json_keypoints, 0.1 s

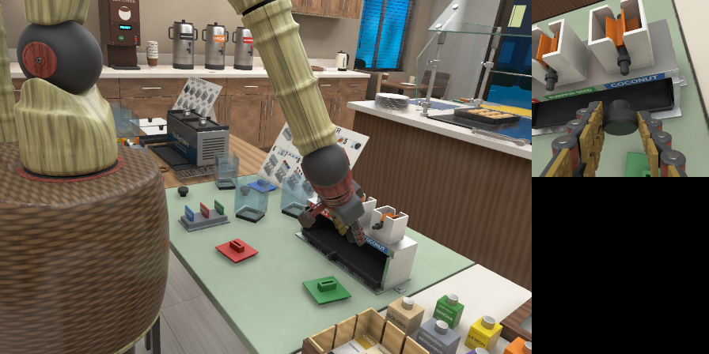R 523 -324 911, 66 9 -75, -18 -94 -27, 36. Base. Camera -195 -728 1337, 67 65 -36, 72 -69 8
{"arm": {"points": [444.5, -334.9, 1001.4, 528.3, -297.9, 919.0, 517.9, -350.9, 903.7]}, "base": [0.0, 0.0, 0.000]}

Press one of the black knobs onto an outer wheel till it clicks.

{"arm": {"points": [440.1, -339.9, 995.5, 536.9, -312.5, 926.0, 529.1, -356.5, 913.4]}, "base": [-0.1, 0.0, 0.000]}
